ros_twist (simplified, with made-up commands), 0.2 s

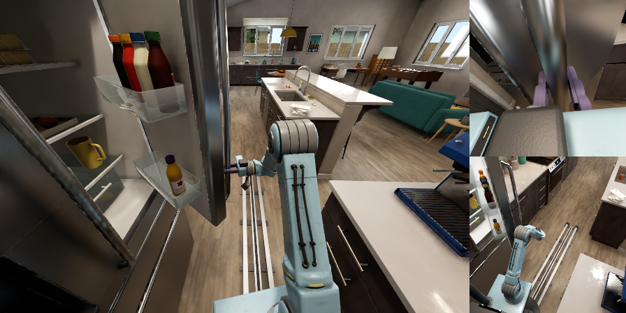R 539 120 200, 2 100 1, 100 -2 -1, 26. Base. Head -10 35. Camera 27 169 633, 81 -14 -57, -17 -98 0

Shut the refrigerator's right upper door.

twist: {linear: {x: -0.165, y: 0.156, z: 0.000}, angular: {x: 0.03, y: -0.03, z: 0.16}}
gripper: {position: 0.000}
cmd_vel: {linear: {x: 0.000, y: 0.000}, angular: {z: 0.00}}
head: {pan: 0.00, tilt: 0.00}
